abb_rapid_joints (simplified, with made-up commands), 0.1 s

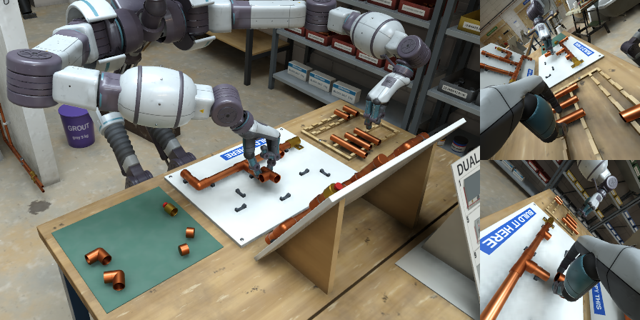R joints 140 42 -108 104 105 -40 -32, 764 -33 863, 23 -2 -97, 11 99 1, 9, tips 22 37 153, 24 78 155, 9 56 79. L joints 130 58 -94 70 128 -81 -78, 808 427 876, 0 0 -100, -6 100 0, 13, tips 21 -34 153, 23 -82 155, 9 -54 93. Torso joints 273. Base. Camera 1481 -783 1607, -61 55 -57, 65 76 4
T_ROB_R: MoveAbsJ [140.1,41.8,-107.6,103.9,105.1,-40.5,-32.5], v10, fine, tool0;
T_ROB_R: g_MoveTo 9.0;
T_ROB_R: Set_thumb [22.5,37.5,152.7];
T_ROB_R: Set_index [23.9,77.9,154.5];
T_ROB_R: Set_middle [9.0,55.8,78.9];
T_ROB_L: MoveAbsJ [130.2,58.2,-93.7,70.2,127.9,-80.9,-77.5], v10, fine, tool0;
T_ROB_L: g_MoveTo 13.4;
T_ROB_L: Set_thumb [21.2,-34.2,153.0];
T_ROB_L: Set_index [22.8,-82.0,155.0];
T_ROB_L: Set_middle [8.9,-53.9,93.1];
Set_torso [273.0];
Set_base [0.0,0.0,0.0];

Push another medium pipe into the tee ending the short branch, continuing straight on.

T_ROB_R: MoveAbsJ [138.4,41.3,-107.6,103.5,104.2,-40.0,-33.3], v150, fine, tool0;
T_ROB_R: g_MoveTo 0.0;
T_ROB_R: Set_thumb [24.5,53.5,148.5];
T_ROB_R: Set_index [26.3,62.3,149.6];
T_ROB_R: Set_middle [9.1,55.0,79.5];
T_ROB_L: MoveAbsJ [130.2,58.3,-93.7,70.3,127.9,-80.8,-77.5], v10, fine, tool0;
T_ROB_L: g_MoveTo 13.7;
T_ROB_L: Set_thumb [21.3,-33.9,153.1];
T_ROB_L: Set_index [22.7,-82.3,155.0];
Set_base [0.0,0.2,0.0];
